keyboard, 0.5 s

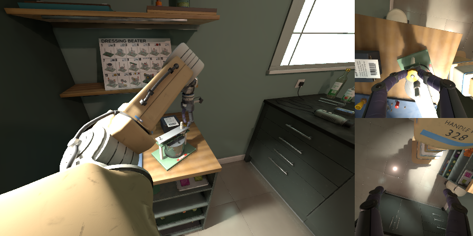R 306 142 -153, 0 100 0, -49 0 87, 126, tips 0 -74 146, 0 74 147. L 53 398 600, 1 100 0, 41 0 -91, 20, tips 0 16 145, 0 -21 145. Base. Head 61 31. Camera 567, 0 52 85, 100 0 0

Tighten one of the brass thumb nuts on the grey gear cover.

L> d3 f1 w1 x16
